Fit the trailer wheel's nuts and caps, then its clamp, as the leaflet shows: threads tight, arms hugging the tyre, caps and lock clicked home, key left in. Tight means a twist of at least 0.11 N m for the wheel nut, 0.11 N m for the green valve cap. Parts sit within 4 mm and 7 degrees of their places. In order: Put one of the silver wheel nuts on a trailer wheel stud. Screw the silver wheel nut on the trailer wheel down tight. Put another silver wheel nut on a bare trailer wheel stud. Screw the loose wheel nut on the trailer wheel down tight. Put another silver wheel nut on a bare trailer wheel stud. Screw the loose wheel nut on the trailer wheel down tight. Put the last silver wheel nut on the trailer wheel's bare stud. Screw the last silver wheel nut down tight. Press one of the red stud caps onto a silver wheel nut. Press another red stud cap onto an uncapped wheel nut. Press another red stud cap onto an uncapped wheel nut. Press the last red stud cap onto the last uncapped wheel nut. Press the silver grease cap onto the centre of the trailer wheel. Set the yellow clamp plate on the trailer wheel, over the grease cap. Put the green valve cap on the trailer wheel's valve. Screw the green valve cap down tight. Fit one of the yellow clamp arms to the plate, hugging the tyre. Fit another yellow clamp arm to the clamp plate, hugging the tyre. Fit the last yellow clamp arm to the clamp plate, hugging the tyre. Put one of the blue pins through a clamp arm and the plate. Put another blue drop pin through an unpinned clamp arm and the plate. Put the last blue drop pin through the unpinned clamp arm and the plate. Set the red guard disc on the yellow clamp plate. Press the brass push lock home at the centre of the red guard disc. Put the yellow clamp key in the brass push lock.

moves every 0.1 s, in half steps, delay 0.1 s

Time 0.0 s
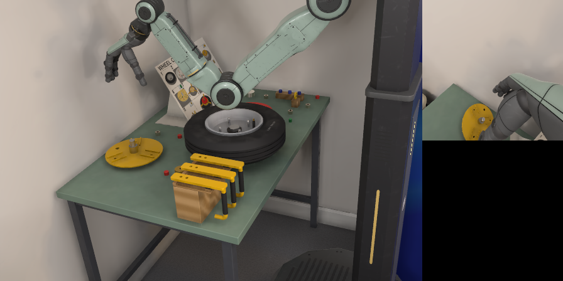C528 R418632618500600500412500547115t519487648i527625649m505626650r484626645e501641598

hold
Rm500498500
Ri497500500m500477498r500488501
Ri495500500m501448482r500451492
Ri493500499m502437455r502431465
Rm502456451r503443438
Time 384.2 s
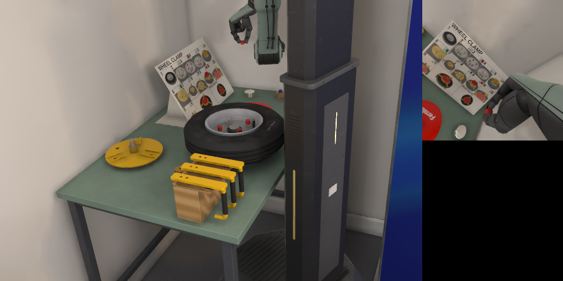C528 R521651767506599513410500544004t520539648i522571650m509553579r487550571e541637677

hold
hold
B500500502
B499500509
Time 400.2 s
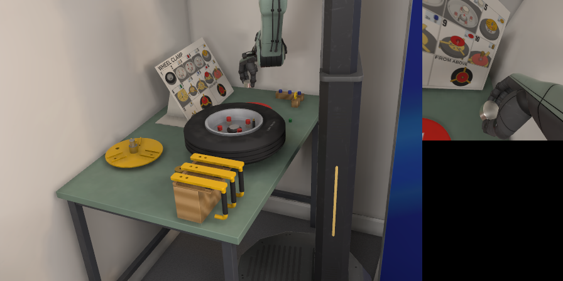C528 R527703775500600501456499590040t519525649i531585650m508584650r487550570e542636664

R489434433498480501500
R487444419498478501500r500501499
R485452409498478501500
R483466403497478499500
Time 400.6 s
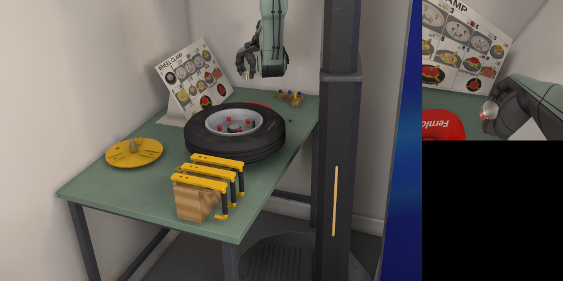C528 R524687758500600501441499581040t520525649i531585650m508584650r487551568e542643649

R481478399496478500500
R480488398496478502500
R482496397498478501500
R482500397497478499500
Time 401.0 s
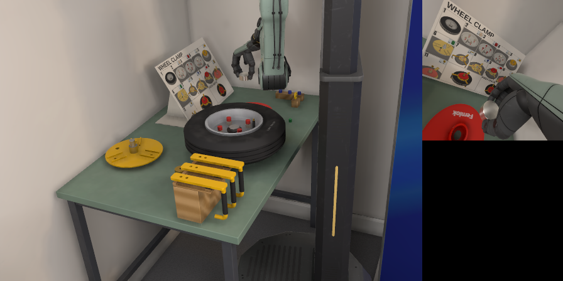C528 R520682739500600501430499572040t520525649i531585650m508584650r487551567e541647637

R481500395496478500500
R481502395496478502500
R479502396498478501500
R481502395498478501500
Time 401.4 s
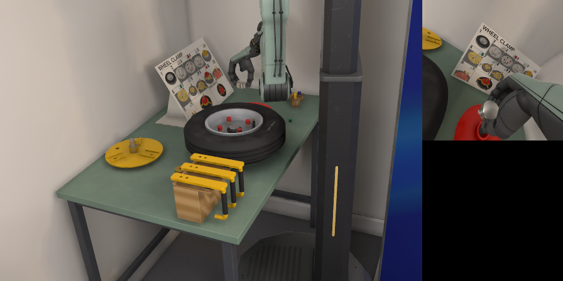C528 R516682713500600501419500558040t520525649i531585650m508584650r487551567e540651615

R481502395496478502500
R481502395498478501500
R479502396498478501500
R479502396497478499500
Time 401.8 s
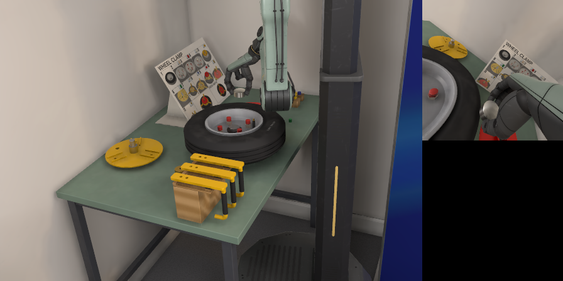C528 R512682693500600501411499546040t520525649i531585650m508584650r487551567e539650601

R481500395497478499500
R482500397498478501500
R480502398498478501500
R482504401498478501500
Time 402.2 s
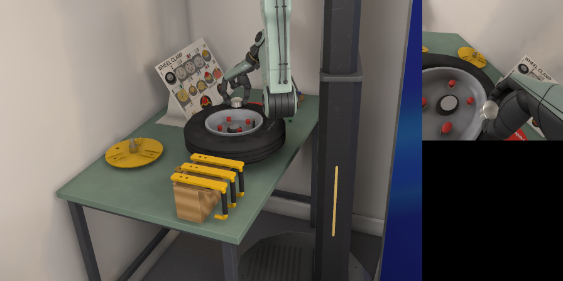C528 R508682670500600501405500531040t520525649i531585650m508584650r487551567e540647582

R485506409498480501500
R488518431498486501500
R492534460498490501500
R497530484498494501500
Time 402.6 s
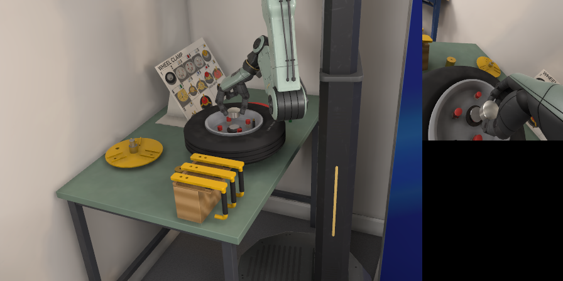C528 R505685650500600501401500516040t520525649i531585650m508584650r487551567e544640565

R498514496
hold
hold
hold
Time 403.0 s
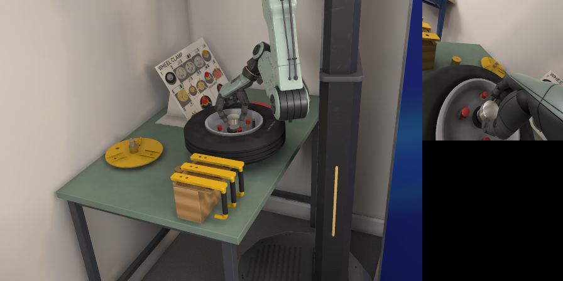C528 R504688649500600500401500514040t520525649i531585650m508584650r487551567e544639564

R500502500t502531492i498485497m499486496r500500501
R500508500t504541486i498480494m499481493
R500510500t504541486i498479494
R500510500t504542485i498478493m500480492r500500499
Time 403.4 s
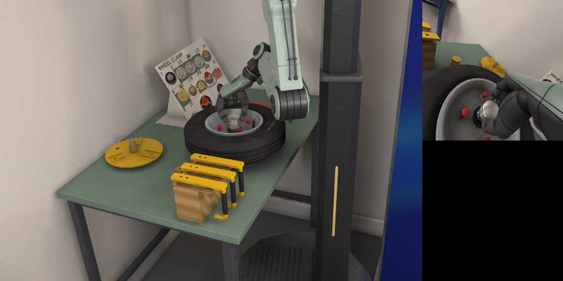C528 R504689649500600500401500514038t520526649i531584650m507584650r487551568e544639564

R500510500
R500512500
R500510500
R500508500
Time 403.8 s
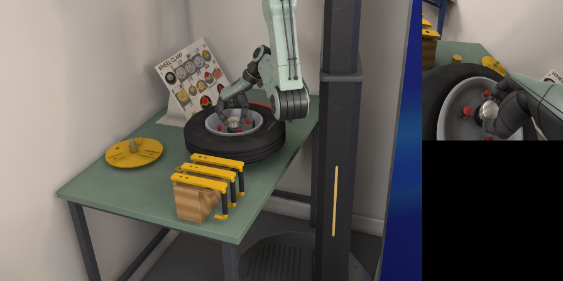C528 R504692649500600500401500514038t519526649i532584650m508584650r487551567e544639564

R500508500
R500506500
R501504502
R501504502
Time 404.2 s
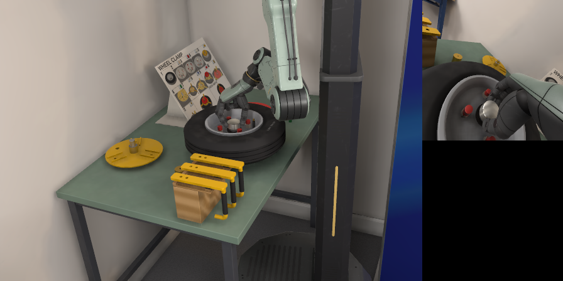C528 R504693649500600500401500514038t519526649i532584650m508584650r487551567e544639564

R500504500
R500506500t506542485
R500506500
R500508500
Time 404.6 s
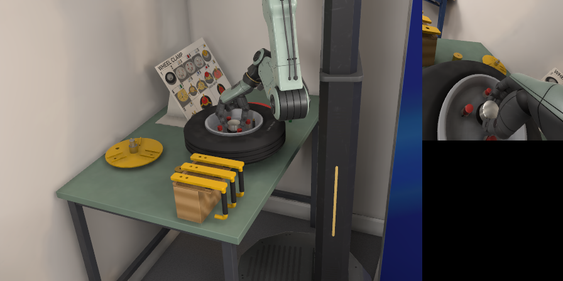C528 R505694649500600500401500514038t519526649i532584650m508584650r487551567e544639564

R500508500
R500508500
R500510500
R500514500
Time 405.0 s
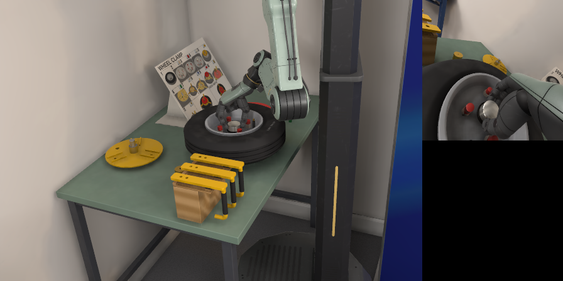C528 R505695649500600500401500514038t519526649i532584650m508583649r487551567e544639564

R499516498
hold
hold
R499510498t503528493i498486497m500487496
R499506498t501507499i499497499m500497499
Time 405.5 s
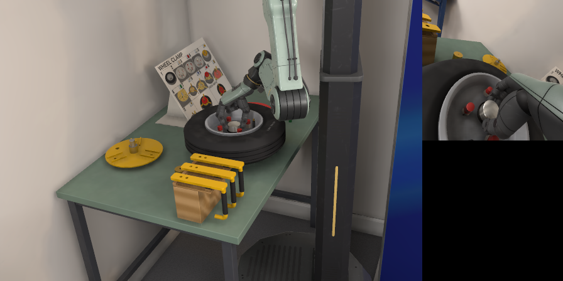C528 R505696649500600500401500515038t519526649i532584650m508583649r487551567e544639564

R499500498t500499500i500501500m500500499
R499496498m500500499
R499490498t500499500i500501500m500500499
R499480498i500501500m500501500
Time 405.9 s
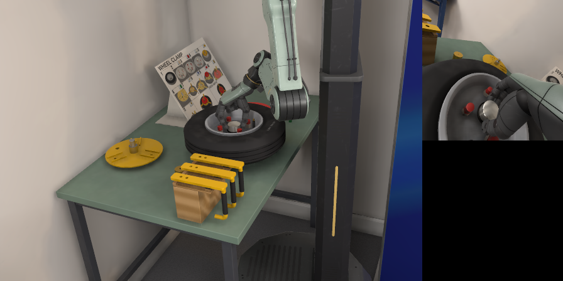C528 R505695649500600500401500515042t519524649i532586650m508585649r487551567e544639564

R500470500t500497499i500503499m500503500
R501462502t501494500i500507500m500507501r500498504
R500458500t501493500i499509500m500509500r500497507
R496456502500498500500t501500500i499502500m500502500r500497508
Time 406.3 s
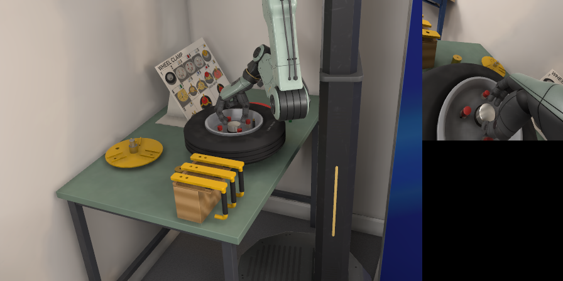C528 R505689649500600500401500514049t519521648i532589649m508589650r487551568e544639564

R487454510500490500500t500503500i499498500m500498500r500499507
R474454520498480501500r500500505
R450464536498472501500
R430478550498468501500
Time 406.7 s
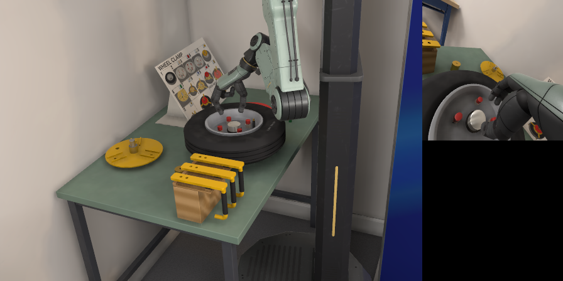C528 R502679651500600500400500507051t520521649i531591650m508591650r487548578e546643572

R417490551498466501500r500500501
R411496547500466500500
R407500542500468500500
R405500536499470503500
